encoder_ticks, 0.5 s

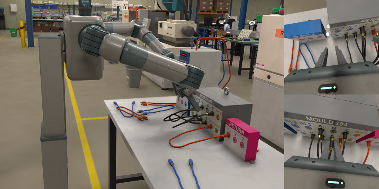R joints 71 20 -95 100 -146 79 88, 688 -25 997, 57 0 -82, 1 -100 1, 17. L joints 94 35 -118 106 -118 59 -98, 666 194 1024, 36 0 -93, 1 -100 0, 32. Torso joints 895. Base. Camera -98 -1466 1544, 28 92 -28, 96 -29 3
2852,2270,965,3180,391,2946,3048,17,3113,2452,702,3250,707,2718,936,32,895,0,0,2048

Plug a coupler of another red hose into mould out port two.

2850,2264,962,3156,391,2926,3040,0,3116,2451,702,3250,711,2720,935,32,894,0,0,2048
